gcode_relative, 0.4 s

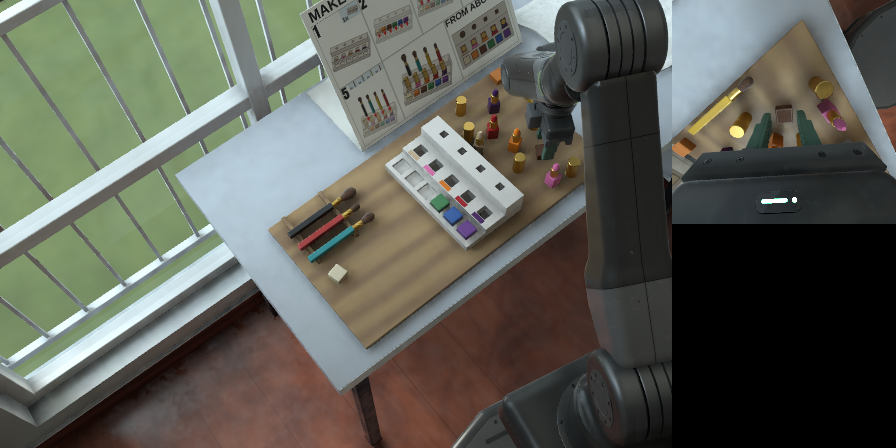R 552 -203 43, 0 0 -100, -93 35 0, 36. Base. Camera -56 379 1251, 46 -12 -88, -42 -90 -10

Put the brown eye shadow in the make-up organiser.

G91 G1 X-0.4 Y0.8 Z-8.4 A-0.1 B-0.4 C0.5 S35.9
